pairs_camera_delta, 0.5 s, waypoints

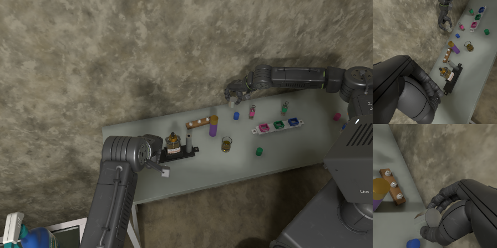R 190 -98 1197, 1 63 78, -73 -53 44, 26, tips 13 19 104, 20 57 105, 5 58 105, -9 36 47, -18 35 43. L -79 97 754, 0 63 78, -27 75 -61, 0, tips 17 -37 67, 14 -40 105, 5 -37 63, -8 -34 56, -18 -33 50. Base. Camera 1902, 0 -63 -78

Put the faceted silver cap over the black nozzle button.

R: position x=-181 y=+67 z=-89 rotation rx=-0.2 ry=-2.9 rz=-2.9 grip=-15 thumb thumb_x=+2 thumb_y=+20 thumb_z=-6 index index_x=-1 index_y=-11 index_z=-3 middle middle_x=-1 middle_y=-10 middle_z=-4 ring ring_x=+0 ring_y=-1 ring_z=+0 little little_x=+0 little_y=+0 little_z=+0 | L: position x=-1 y=+0 z=+0 thumb thumb_x=+0 thumb_y=+0 thumb_z=+0 index index_x=+0 index_y=+0 index_z=+1 middle middle_x=+0 middle_y=+0 middle_z=+1 ring ring_x=+0 ring_y=+0 ring_z=+0 little little_x=+1 little_y=+0 little_z=+0
